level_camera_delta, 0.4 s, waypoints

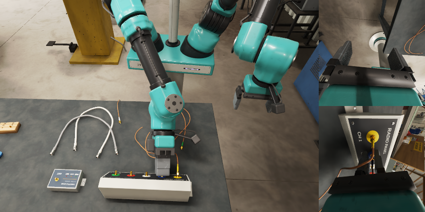R 2 569 258, -3 58 -82, 17 -80 -57, 15. L 299 484 444, 0 100 0, -99 0 14, 94. Camera 633, -1 74 67, 100 1 0

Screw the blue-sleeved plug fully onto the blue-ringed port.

R500499500501489516485
